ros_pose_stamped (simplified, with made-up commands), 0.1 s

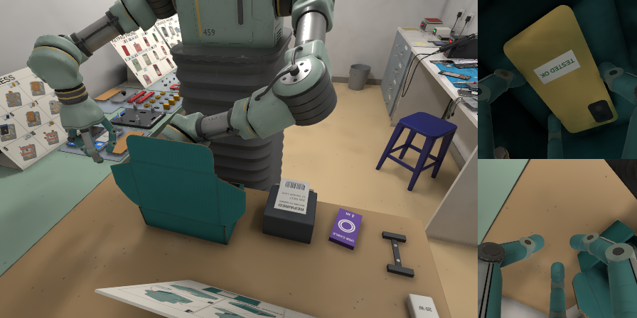R 424 -252 176, 1 0 -100, -17 99 0, 36, tips 0 -26 146, 22 13 147, -22 13 146. L 396 -4 17, -1 0 -100, 100 0 -1, 84, tips 0 59 146, 38 -26 146, -36 -26 146. Base. Camera 826 277 555, -75 -26 -61, -30 95 -4
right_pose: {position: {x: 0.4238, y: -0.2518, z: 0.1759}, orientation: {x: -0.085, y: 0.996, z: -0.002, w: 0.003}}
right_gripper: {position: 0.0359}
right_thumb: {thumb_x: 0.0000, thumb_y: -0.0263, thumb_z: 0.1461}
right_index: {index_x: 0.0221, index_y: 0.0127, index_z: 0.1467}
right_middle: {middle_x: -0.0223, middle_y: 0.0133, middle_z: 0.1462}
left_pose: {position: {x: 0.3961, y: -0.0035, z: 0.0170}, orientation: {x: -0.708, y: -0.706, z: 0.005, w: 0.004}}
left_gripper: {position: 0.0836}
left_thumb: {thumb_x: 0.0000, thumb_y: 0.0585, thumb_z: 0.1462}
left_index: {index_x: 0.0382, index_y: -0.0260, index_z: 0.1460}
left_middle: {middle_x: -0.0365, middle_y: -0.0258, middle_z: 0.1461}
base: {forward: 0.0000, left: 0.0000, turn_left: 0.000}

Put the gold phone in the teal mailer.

right_pose: {position: {x: 0.4240, y: -0.2518, z: 0.1760}, orientation: {x: -0.085, y: 0.996, z: -0.002, w: 0.003}}
right_gripper: {position: 0.0362}
right_thumb: {thumb_x: 0.0000, thumb_y: -0.0262, thumb_z: 0.1461}
right_index: {index_x: 0.0224, index_y: 0.0128, index_z: 0.1468}
right_middle: {middle_x: -0.0227, middle_y: 0.0137, middle_z: 0.1458}
left_pose: {position: {x: 0.3960, y: -0.0024, z: 0.0099}, orientation: {x: -0.707, y: -0.707, z: 0.002, w: 0.000}}
left_gripper: {position: 0.0960}
left_thumb: {thumb_x: 0.0000, thumb_y: 0.0595, thumb_z: 0.1472}
left_index: {index_x: 0.0492, index_y: -0.0290, index_z: 0.1470}
left_middle: {middle_x: -0.0495, middle_y: -0.0298, middle_z: 0.1470}
base: {forward: 0.0002, left: 0.0001, turn_left: 0.000}
